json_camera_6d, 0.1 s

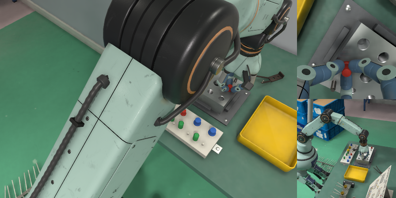R 246 -38 668, 1 57 82, -80 -49 35, 8, tips 0 -12 146, 11 6 145, -11 6 146. Base. Camera 591, -2 -57 -82
{"arm": {"position": [0.246, -0.038, 0.668], "rotation": [-0.605, 0.658, -0.448, -0.796, -0.490, 0.354], "gripper": 0.008, "thumb": [0.000, -0.012, 0.146], "index": [0.011, 0.006, 0.145], "middle": [-0.011, 0.006, 0.146]}, "base": [0.000, 0.000, 0.000]}

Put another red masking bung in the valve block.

{"arm": {"position": [0.246, -0.038, 0.668], "rotation": [-0.605, 0.658, -0.448, -0.796, -0.491, 0.354], "gripper": 0.000, "thumb": [0.000, -0.007, 0.144], "index": [0.006, 0.003, 0.143], "middle": [-0.006, 0.004, 0.144]}, "base": [0.000, 0.000, 0.000]}
